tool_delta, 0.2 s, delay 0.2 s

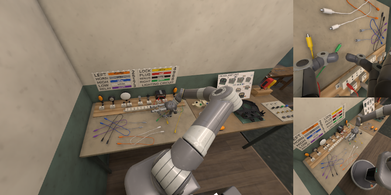R 134 819 579, -61 75 -24, -78 -62 5, 17, tips 0 -21 158, 30 124 158, 0 19 160, -30 124 157. Base. Camera 890, 0 71 71, 100 0 0

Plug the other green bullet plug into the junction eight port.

R490494511502529567499t500500500i500501499m500500501r500499500 B500500500
